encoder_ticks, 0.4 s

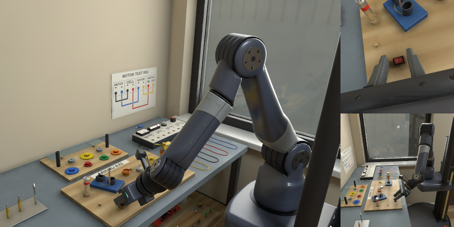R joints -63 41 102 104 -41 127, 402 348 48, 72 -1 -70, -2 -100 -1, 36. Torso joints 463. Base. Camera -148 860 586, 57 -75 -33, -78 -62 6
1336,2518,3210,3230,1576,3490,36,463,0,0,2048

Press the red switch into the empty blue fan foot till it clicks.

1336,2516,3210,3232,1575,3488,0,463,0,0,2048
